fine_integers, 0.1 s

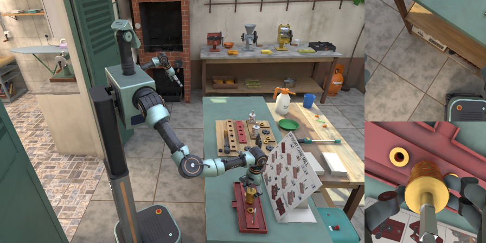R 445 -554 116, 0 1 -100, 3 100 1, 39, tips 0 -28 145, 12 28 146, -12 28 146. L 543 487 310, 44 0 -90, 0 -100 0, 126, tips 0 75 145, 12 -74 147, -12 -74 147. Base. Camera -232 -1189 1100, 37 76 -53, 89 -46 -4
44485,-55378,11613,490,31395,142,3857,0,-2782,14484,1152,2812,14633,-1152,2759,14606,54257,48731,31040,30599,0,7064,12610,0,7513,14545,1151,-7406,14654,-1152,-7407,14654,0,0,0

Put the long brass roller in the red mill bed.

44394,-55347,11391,489,31399,137,2373,0,521,13029,1152,24,13547,-1152,179,13735,54213,48808,31032,30586,2,7069,12610,0,7514,14544,1152,-7408,14653,-1151,-7408,14653,3,-2,-2
